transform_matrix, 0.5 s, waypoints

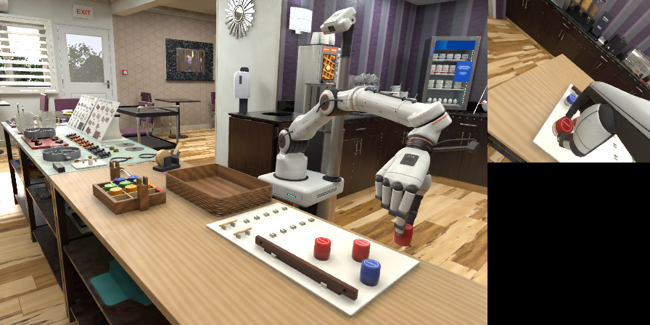R 467 676 894, 0 0 -100, 100 2 0, 20, tips 22 37 176, 22 95 178, 9 62 93, -14 58 83, -30 58 75. Base. Camera 1314 938 1248, -68 -69 -25, -72 70 3
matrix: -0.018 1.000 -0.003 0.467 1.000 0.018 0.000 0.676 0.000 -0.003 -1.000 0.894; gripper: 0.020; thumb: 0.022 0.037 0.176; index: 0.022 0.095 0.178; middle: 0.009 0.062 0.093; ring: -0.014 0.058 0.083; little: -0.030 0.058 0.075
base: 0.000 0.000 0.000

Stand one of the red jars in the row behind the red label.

matrix: -0.018 1.000 -0.005 0.467 1.000 0.018 -0.003 0.675 -0.003 -0.005 -1.000 0.906; gripper: 0.006; thumb: 0.023 0.050 0.173; index: 0.024 0.081 0.175; middle: 0.009 0.065 0.088; ring: -0.015 0.061 0.080; little: -0.030 0.059 0.073
